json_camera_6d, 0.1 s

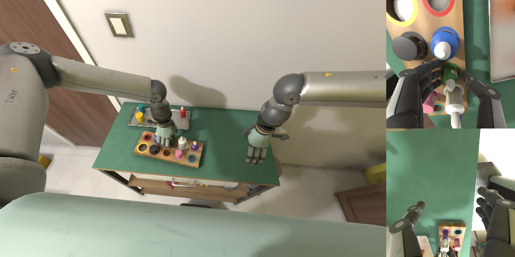R 236 84 608, 0 57 82, -9 82 -57, 105, tips 0 -62 145, 23 60 147, 0 60 147, -23 60 147. L -117 57 732, 2 56 83, 43 -75 50, 38, tips 0 29 145, 23 -26 146, 0 -27 147, -23 -27 146. Base. Head 5 56. Camera 1493, 0 -56 -83
{"right": {"position": [0.236, 0.084, 0.608], "rotation": [0.996, 0.071, -0.050, -0.087, 0.819, -0.567], "gripper": 0.105, "thumb": [0.000, -0.062, 0.145], "index": [0.023, 0.060, 0.147], "middle": [0.000, 0.060, 0.147], "ring": [-0.023, 0.060, 0.147]}, "left": {"position": [-0.117, 0.057, 0.732], "rotation": [-0.901, -0.349, 0.257, 0.433, -0.752, 0.498], "gripper": 0.038, "thumb": [0.000, 0.029, 0.145], "index": [0.023, -0.026, 0.146], "middle": [0.000, -0.027, 0.147], "ring": [-0.023, -0.027, 0.146]}, "base": [0.000, 0.000, 0.000], "head": [0.088, 0.977]}

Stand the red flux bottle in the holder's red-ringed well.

{"right": {"position": [0.236, 0.084, 0.608], "rotation": [0.996, 0.072, -0.050, -0.087, 0.819, -0.567], "gripper": 0.106, "thumb": [0.000, -0.062, 0.145], "index": [0.023, 0.060, 0.147], "middle": [0.000, 0.060, 0.147], "ring": [-0.023, 0.060, 0.147]}, "left": {"position": [-0.118, 0.053, 0.726], "rotation": [-0.901, -0.349, 0.257, 0.433, -0.752, 0.498], "gripper": 0.039, "thumb": [0.000, 0.028, 0.145], "index": [0.023, -0.027, 0.147], "middle": [0.000, -0.027, 0.147], "ring": [-0.023, -0.027, 0.146]}, "base": [0.000, 0.000, 0.000], "head": [0.088, 0.977]}
